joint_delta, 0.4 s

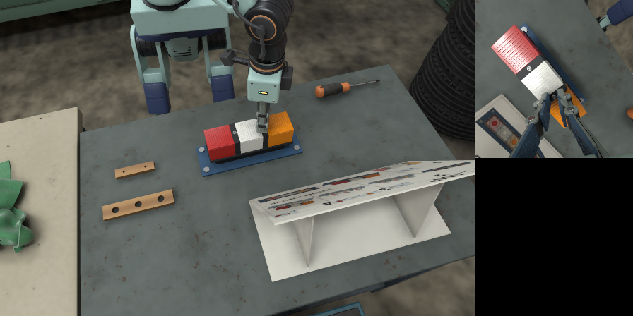R joints 16 46 59 104 -47 58 -12, 465 213 118, 0 0 -100, -96 26 0, 16. Torso joints 374. Camera 908 127 720, -50 2 -86, 10 99 -4

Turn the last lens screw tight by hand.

R542573591497413567054501
